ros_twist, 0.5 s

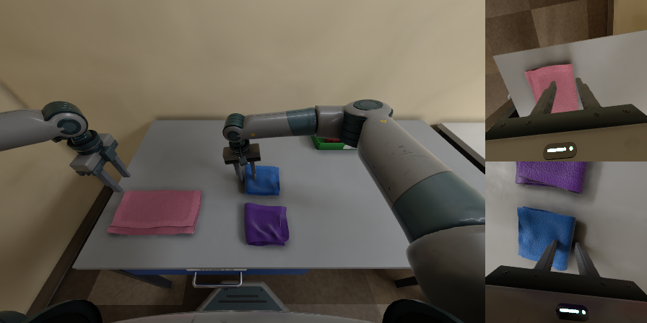R 568 -20 826, 0 -16 -99, 0 99 -16, 45. L 486 425 911, 0 0 -100, 100 -1 0, 51. Base. Head 0 49. Camera 134 2 1423, 66 0 -75, 0 -100 0

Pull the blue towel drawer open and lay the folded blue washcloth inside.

right_twist: {linear: {x: 0.000, y: 0.000, z: -0.014}, angular: {x: 0.00, y: 0.00, z: 0.00}}
right_gripper: {position: 0.045}
left_twist: {linear: {x: 0.000, y: 0.000, z: 0.000}, angular: {x: 0.00, y: 0.00, z: 0.00}}
left_gripper: {position: 0.051}
cmd_vel: {linear: {x: 0.000, y: 0.000}, angular: {z: 0.000}}
head: {pan: 0.00, tilt: 0.00}
